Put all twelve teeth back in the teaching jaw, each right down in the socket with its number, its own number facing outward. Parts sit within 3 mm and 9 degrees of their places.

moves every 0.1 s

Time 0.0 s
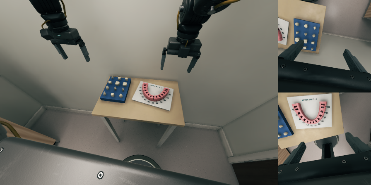C550 R542569340500600500598500481110e569476280 L424565357500600500402500519110e391490304

hold
R500498500 L500498500
R500492500e500492500 L500492500e500492500
R500484500e500484500 L500484500e500484500
R500476499e500477500 L500476500e500477500
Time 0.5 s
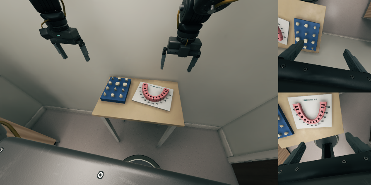C550 R542569340500600500598500481110e568475280 L424565357500600500402500519110e391489304

R500471499e500475498 L500471499e502474499
R501471499e500474497 L501471499e502473498
R501473500e500475499 L501473499e501474499
R501477500e500476500 L500477500e500476500
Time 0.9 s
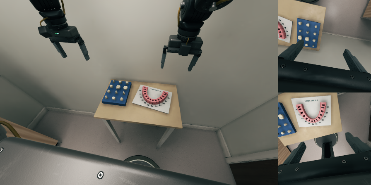C550 R542567340500600500598500481110e568475280 L424563357500600500402500519110e392488304

R500478500e500477501 L500478500e499478501
R500478500e500477500 L500477500e500477500
R500477500e500477500 L500476500e500477500
R500476500e500477500 L500476500e500476500
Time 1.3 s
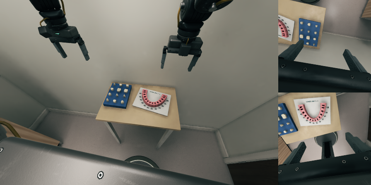C550 R542567340500600500598500481110e568474279 L424564357500600500402500519110e392487303

R500476499e500477500 L500477499e500477500
R500480500e500478501 L500480500e499479501
R500487500e501482503 L500486500e497483502
hold
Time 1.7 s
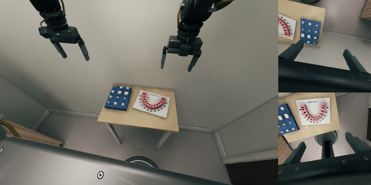C550 R542568340500600500598500481110e568475280 L424564357500600500402500519110e391489304

hold
hold
hold
hold
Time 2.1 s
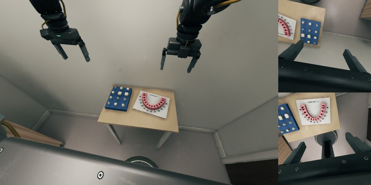C550 R542569340500600500598500481110e569476280 L424566357500600500402500519110e391490304

hold
L499499500
L496499500
L491498500501500500500
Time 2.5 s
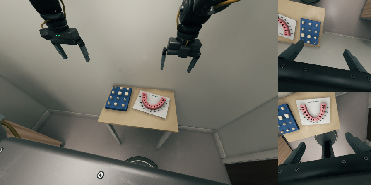C550 R542569340500600500598500481110e569476280 L424565357500600500402500519110e391490304

L485496499502500501500
L478494498503500501500e491495487
L472493497503500501500
L467492496503500501500
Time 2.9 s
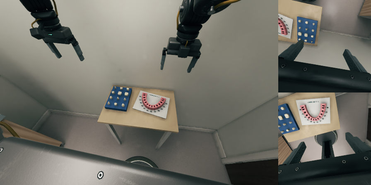C550 R542569340500600500598500481110e568476280 L416563357499600503402499519110e387488300

L461492494503500502500e483497479
L456492493503500502500e482496475
L452493490504500502500e479497472
L449494486504500501500e476501469
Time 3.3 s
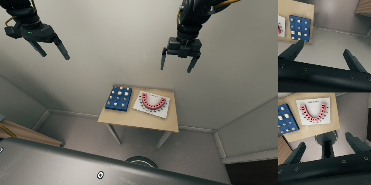C550 R542569340500600500598500481110e568476280 L401561354497600507402496519110e380488291

L446497482504500501500e474503467
L445501479503501500500e474506466
L445505476503502500500e473509465
L446510473502503500500e472514464
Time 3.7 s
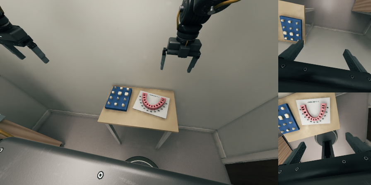C550 R542569340500600500598500481110e569476281 L380561347498599512402496520110e369490278

L448515471502504500500e473517465
L451520469501506499500e473521465
L455525468501508499500e474524466
L460530468500510499500e475527468
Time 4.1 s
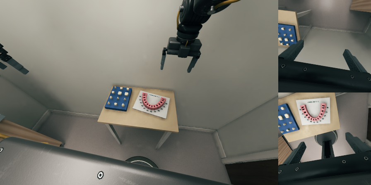C550 R542569340500600500598500481110e569476280 L361568336501599514404497527110e359498264

L466534469500512499500
L472538470500515499500
L478541473500517499500e481534476
L484543475500519499500e483536481
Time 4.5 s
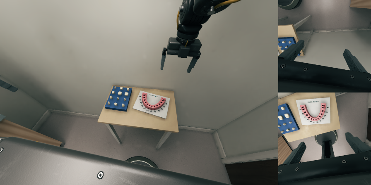C550 R542569340500600500598500481110e569476281 L350582325505599515410498544110e350510254

L490545478500521499500e484538485
L496546482500523499500e486539490
L503546487500525498500e488538495
L508546491500527498500e490538500
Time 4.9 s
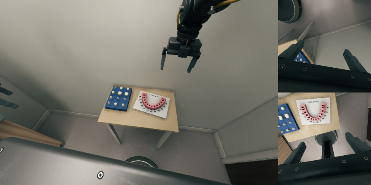C550 R542569340500600500598500481110e569476281 L347599318512599512427500568110e345524250

L513545495500528499500e491538503
L517542498501529500500e494536508
L519538501501530500500e496532512
L520535503502531500500e498528514
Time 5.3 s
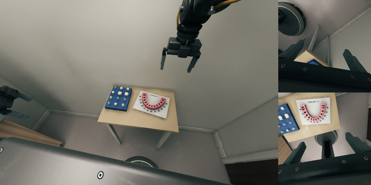C550 R542569340500600500598500481110e569476280 L352614317516598509453500588110e342538252

L521531506502531500500e498526516
L521527508502531501500e500523520
L520522510502531502500e500520522
L519519511503531503500e501515522
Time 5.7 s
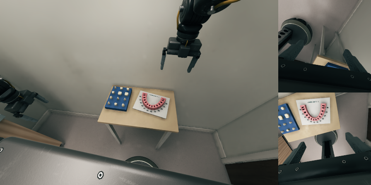C550 R542569340500600500598500481110e569476280 L360626320518598503498497600110e342547259

L518516511503530503500e503511521
L516512511503528504500e504507521
L513509511502527504500e504505521
L510506511502526504500
